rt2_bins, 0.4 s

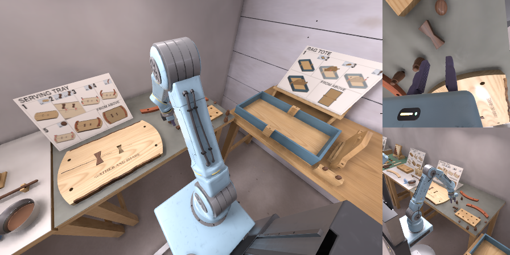R 485 -79 71, -8 -20 -98, -95 32 1, 34. Base. Camera 4 139 616, 54 -39 -75, -58 -81 0

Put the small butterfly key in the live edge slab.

0 125 96 119 112 134 207 149 128 128 128
